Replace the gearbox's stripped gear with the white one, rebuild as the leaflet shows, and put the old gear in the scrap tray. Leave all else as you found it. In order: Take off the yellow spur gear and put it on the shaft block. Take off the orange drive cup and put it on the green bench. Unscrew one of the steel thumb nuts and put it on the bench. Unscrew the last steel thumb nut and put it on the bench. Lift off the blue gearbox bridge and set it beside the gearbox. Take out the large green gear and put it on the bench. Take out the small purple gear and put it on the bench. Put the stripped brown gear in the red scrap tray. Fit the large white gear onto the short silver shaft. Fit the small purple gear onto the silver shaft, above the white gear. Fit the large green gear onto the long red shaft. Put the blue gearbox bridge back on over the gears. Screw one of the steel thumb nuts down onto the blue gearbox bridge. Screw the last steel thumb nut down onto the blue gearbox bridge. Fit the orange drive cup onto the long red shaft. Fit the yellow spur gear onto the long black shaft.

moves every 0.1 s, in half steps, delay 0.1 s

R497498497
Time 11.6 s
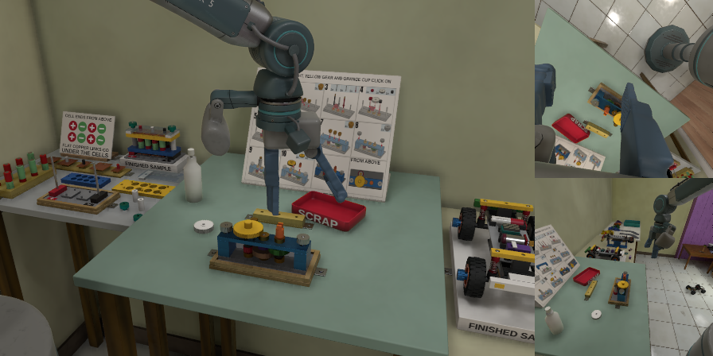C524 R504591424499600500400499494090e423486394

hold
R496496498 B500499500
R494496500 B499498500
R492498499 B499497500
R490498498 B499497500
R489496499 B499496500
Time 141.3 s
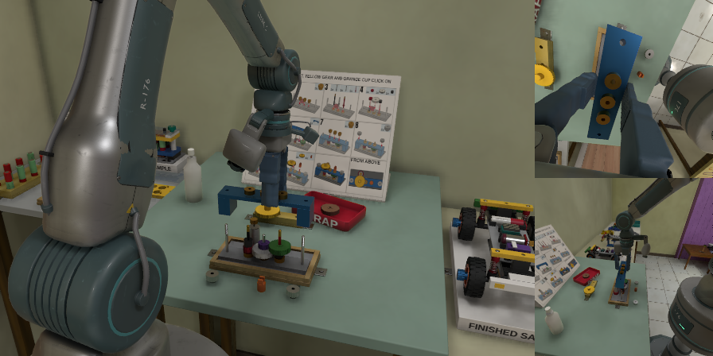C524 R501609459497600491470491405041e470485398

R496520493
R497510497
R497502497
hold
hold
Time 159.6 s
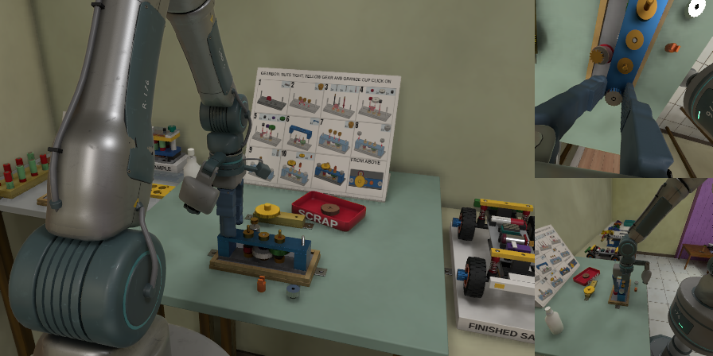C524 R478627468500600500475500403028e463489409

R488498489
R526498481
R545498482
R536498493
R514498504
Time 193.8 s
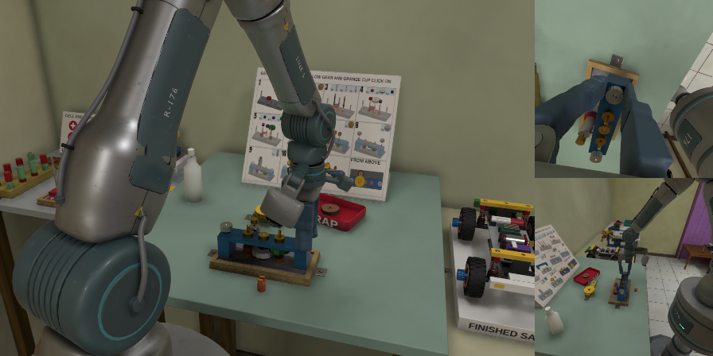C524 R516628457500600500470500404027e481491405

R484498490
R520496480
R544496478
R538498489
R515500503500500500500
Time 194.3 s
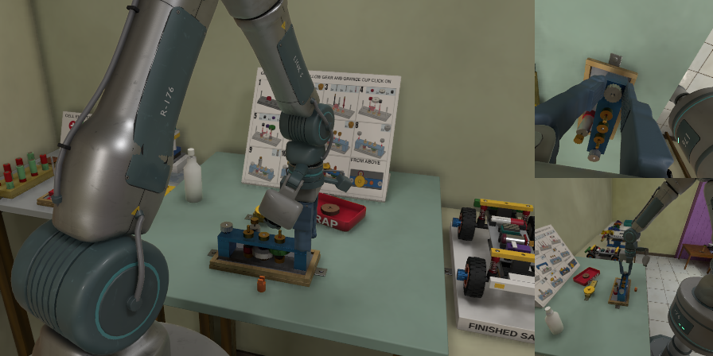C524 R520628454500600500471500404027e483491403

R492498509500488500500
R478498508499474498495
R481498503499472498500
R492498499500476500500
R495498497501486502492
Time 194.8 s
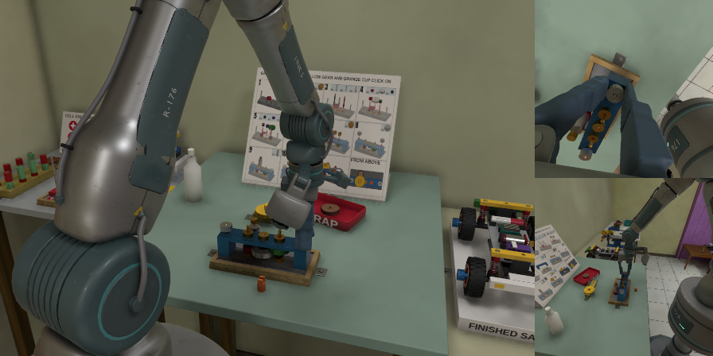C524 R518628456500600500488500401025e482491405

hold
R493498495500502500500
R492498497500514500504
R492498497500528500500
R490498498500536500500
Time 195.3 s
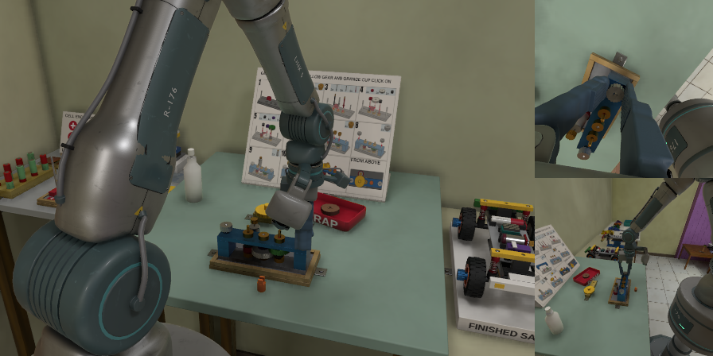C524 R517628456500600500480500402024e482491404

R492498499501540502500
R493498498501540502500
R496498498501536502500
R496498498500524500500
hold
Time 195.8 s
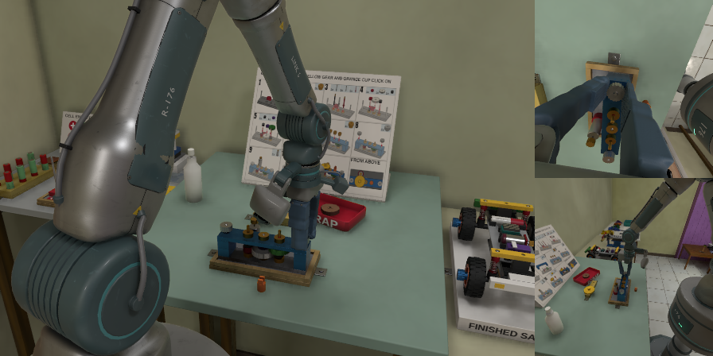C524 R516628456500600500452500412024e481491405

hold
hold
R497498497502502499510
R497498497502502499507
hold
R499496498500500500500
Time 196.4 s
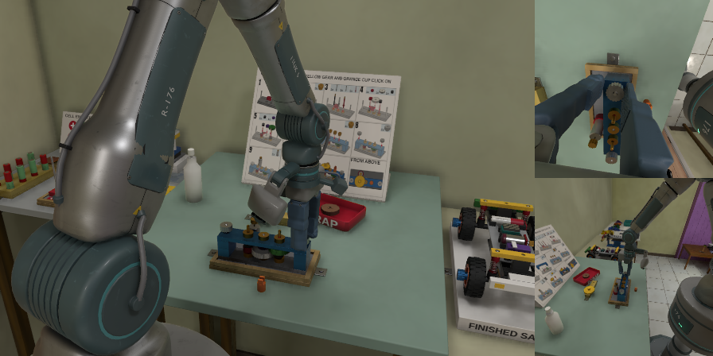C524 R516628456500600500451500413034e481491404

R499486498
R497470497
R495450494
R489436491500498500500
R473440481498492501494
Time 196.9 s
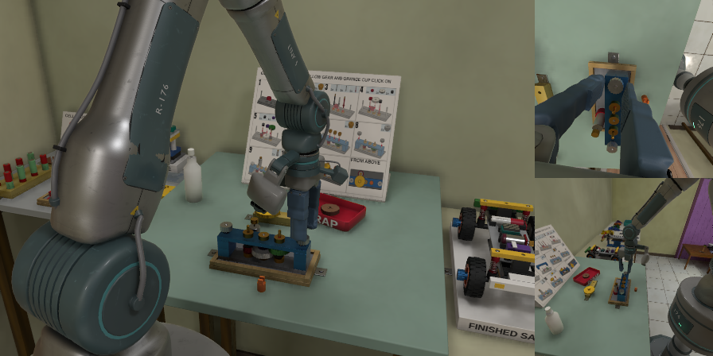C524 R515619455500600500451500413031e477487399

R446458465497486503500
R426480451496480501500
R415498444494478502500
R427518452494480502500
R451538468497486503500
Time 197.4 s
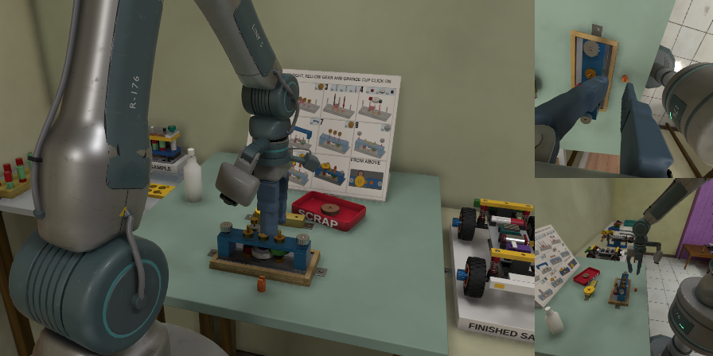C524 R498615444499600496467496406025e467482389

R474560483497492503500
R491578492
R497576497
R499556498
R497534497
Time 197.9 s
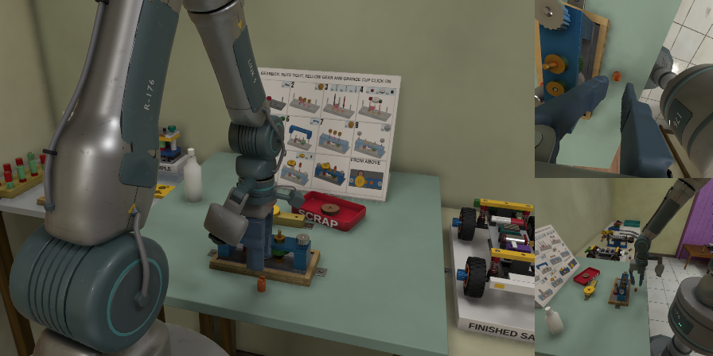C524 R495633442498600494470494405025e473487401

R496518495
R497508497
hold
hold
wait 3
R500510503
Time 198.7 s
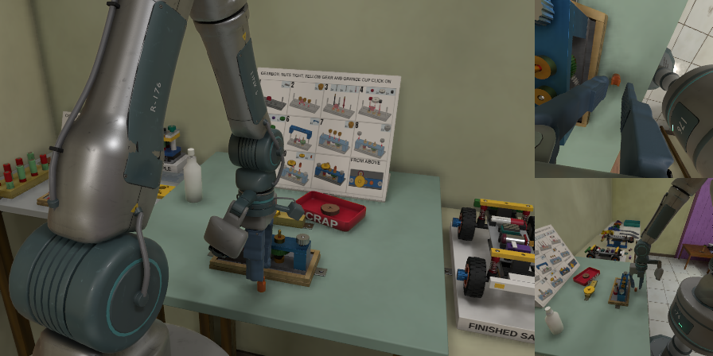C524 R494636442498600495470494405025e474488404

R500524506
R500534506
R498534501
R499524498
R499514498
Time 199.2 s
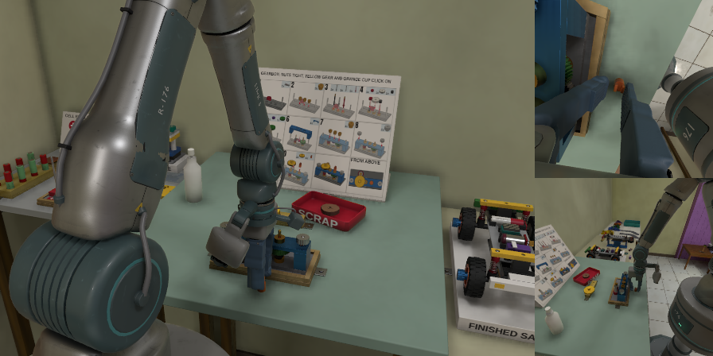C524 R495644443498600494470494405025e477493411

hold
hold
R498498501502500499492
hold
hold
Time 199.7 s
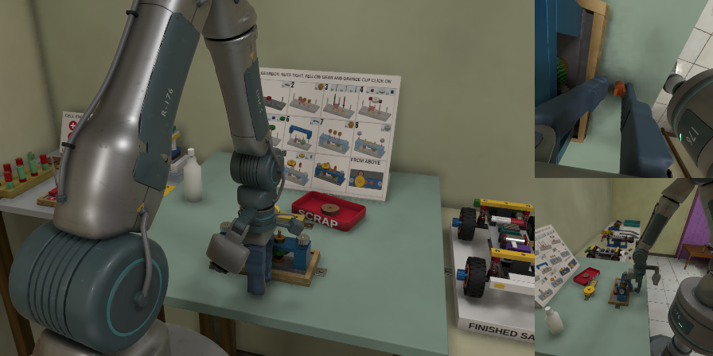C524 R495645444499600495470495405024e478494412

hold
hold
R499498496500500500497
hold
R497498497500500500497
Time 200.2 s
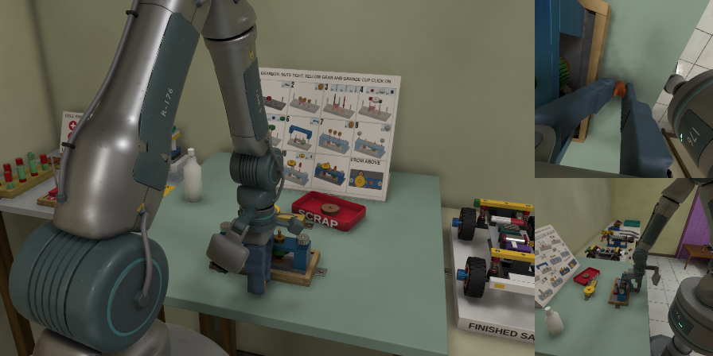C524 R495645444499600495470495405016e478494411

hold
hold
hold
R499478498
R499454498
R497422497
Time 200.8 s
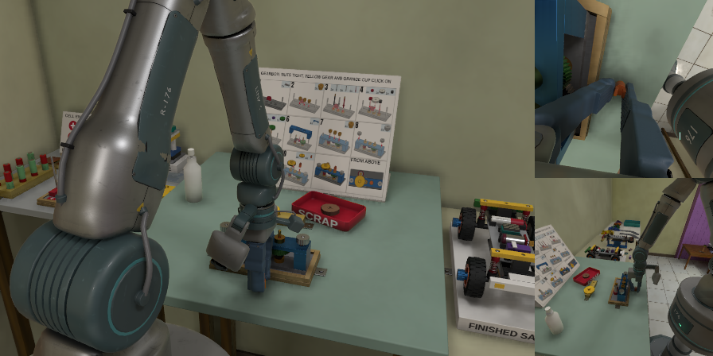C524 R495641444499600495470495405016e476491408

R497402497500500500492
R499398498
R503406503
R512428524
R524454546
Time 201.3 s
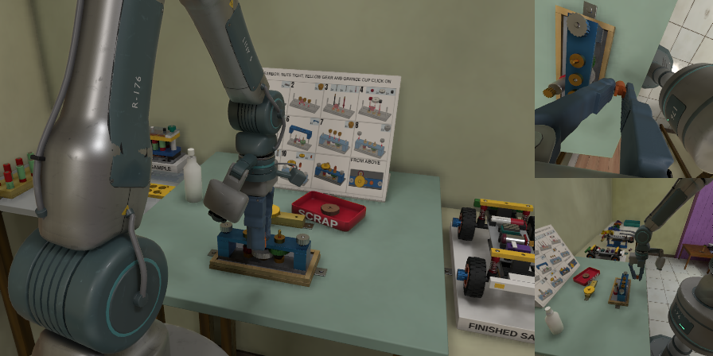C524 R496617446499600496470495405015e467482391

R536484566
R540504574
R530518553
R515524527
R504520507
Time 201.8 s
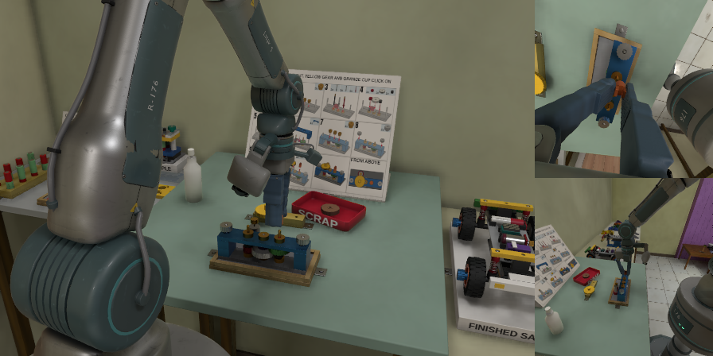C524 R504619461498600494470494405015e473488403

R500512500
hold
R499500498
hold
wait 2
R497498497
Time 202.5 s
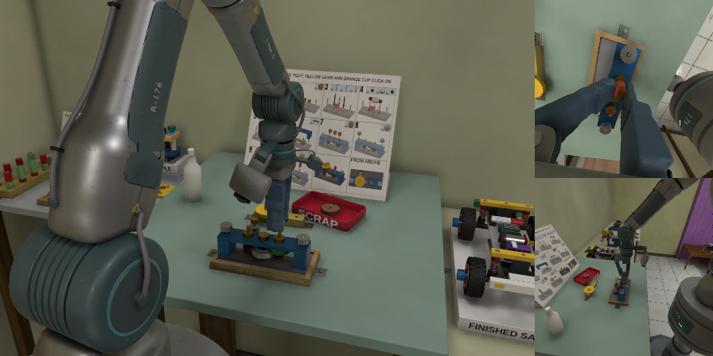C524 R504621461499600495470495405015e474489404

R497500497
R497504497
R499508498
R499508498
R497508497
R497508497
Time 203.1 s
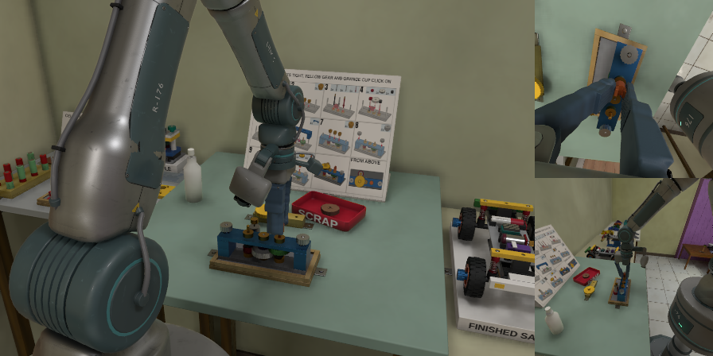C524 R504623461499600495470495405015e475490405

R499508498
R499506498
hold
R497498497
hold
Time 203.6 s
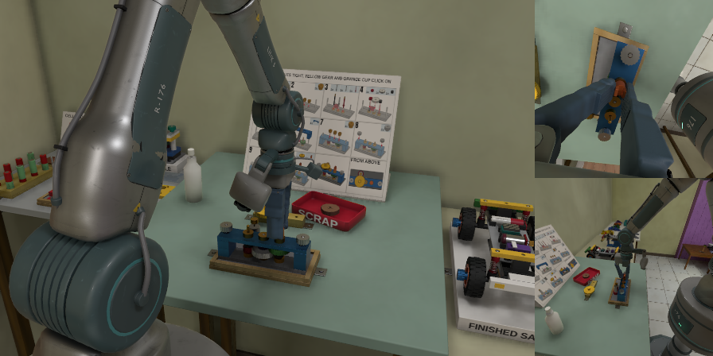C524 R504625461499600495470495405015e475490406

hold
R497502497
R497506497
R497510497
R497516497
R496520495
R498522494
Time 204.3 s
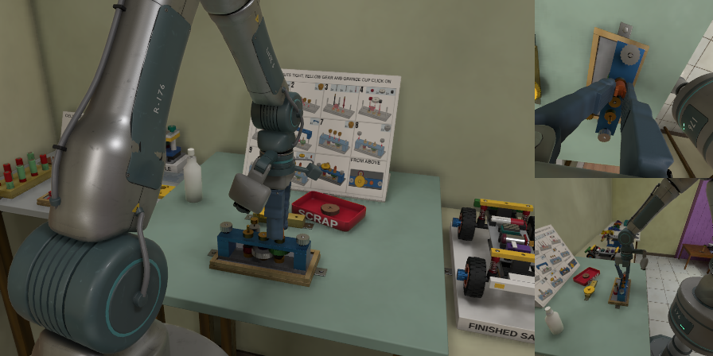C524 R504625461499600496470496405015e475490407

hold
hold
R497514497
R497508497
R499502496
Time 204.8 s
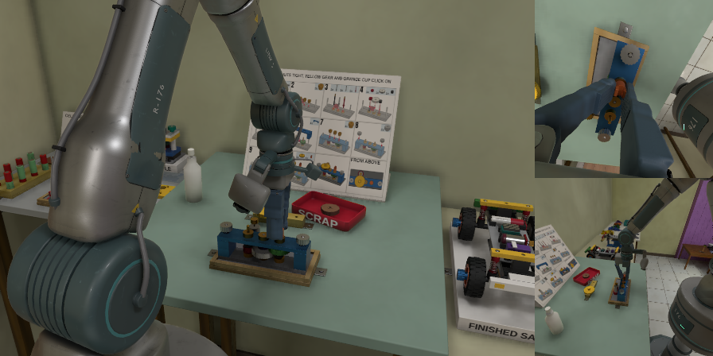C524 R504625461499600495470495405015e475490407

R499498496
R499496496
R497494497
hold
hold
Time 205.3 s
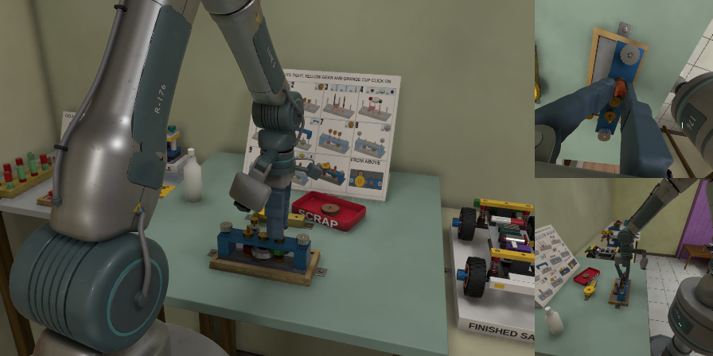C524 R504625461498600495470495405015e475490406

hold
R499494498500502500510
hold
hold
hold
R497490497
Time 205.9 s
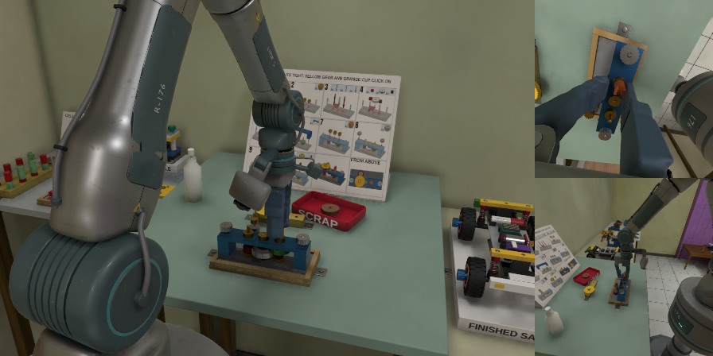C524 R504624461498600495469495405025e475490406

R498474494
R498452494
R497430497
R496426511500502500540
R493440532500504500540
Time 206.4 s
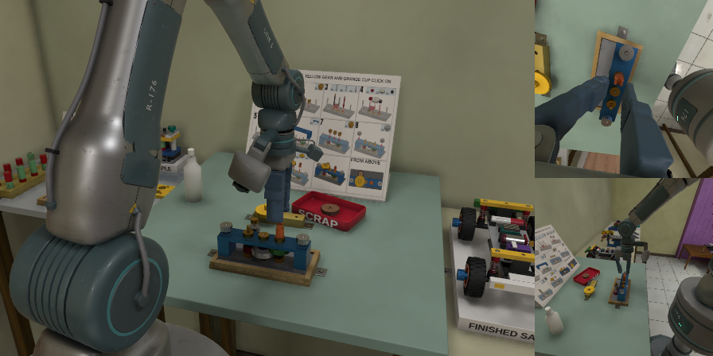C524 R504611462498600495469495405025e471486399

R490462559500508500540
R488482584502514499533
R486492597503516500500
R486496600503516500500
R486496600503516500500
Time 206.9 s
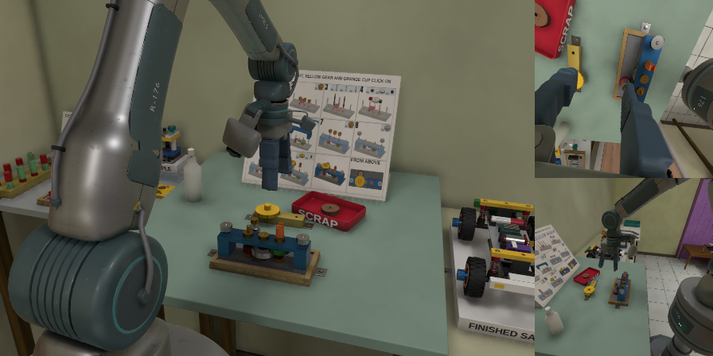C524 R501606484498600496458495409067e472492411

R484498601504518499500
R486508591504516499500
R488524571503512500500
R492544546503508500500
R496566522
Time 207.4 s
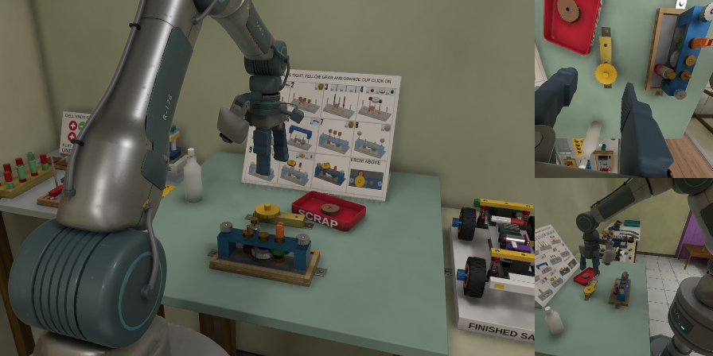C524 R499612506498600497447496416067e473503427

R497578505
R499582498
R499570498
R497550497
R497528497
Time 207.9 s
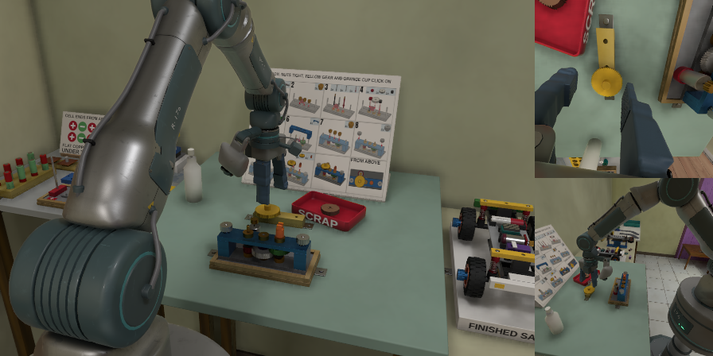C524 R498631507498600498446497416067e476511434

R497514497
R497506497
hold
R499498498
hold
hold
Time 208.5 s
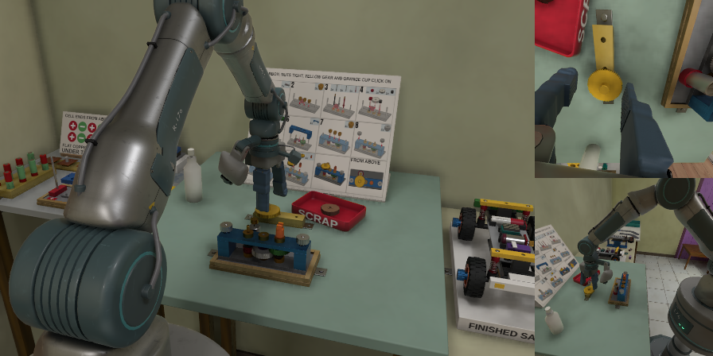C524 R498634507498600498446497416067e476512435

hold
R499510498
R499522498
R499526498
R499522498
R499514498
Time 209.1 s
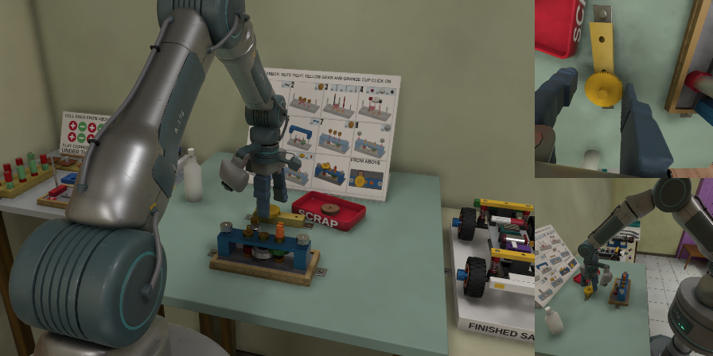C524 R499639508498600498446497416067e477515437

R499508498
R499502498
hold
R499496498500500500488
hold
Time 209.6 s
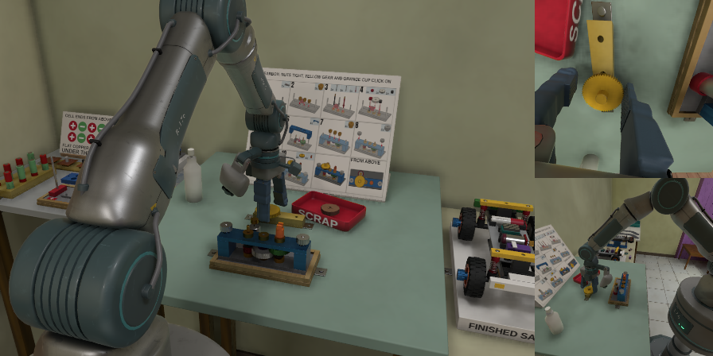C524 R499641508498600498446497416067e477516438

hold
hold
R499498498502500499490
R499498498502500499490
R497498497500500500490
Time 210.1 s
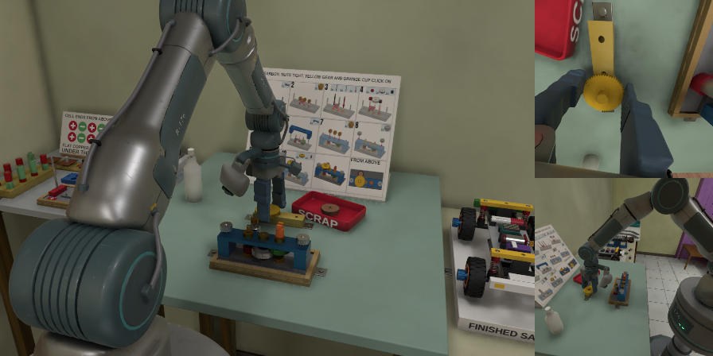C524 R499641508499600498446498416057e477516438

hold
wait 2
R499478498
R499456498
R497424497
R496404495
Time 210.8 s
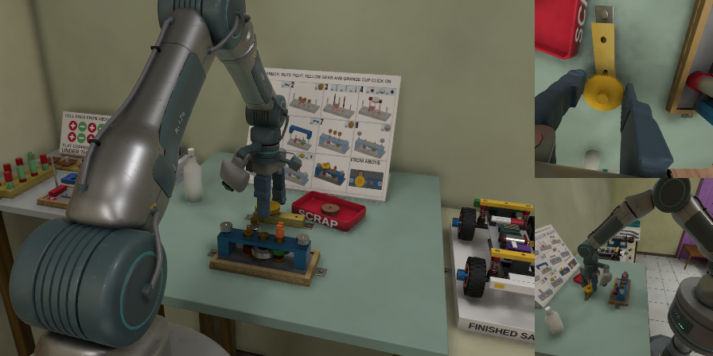C524 R499635508498600498446497416057e476512434

R498396494
R496406490499502498500
R491430468499506498500
R483452443500508500500
R476474415500512500500
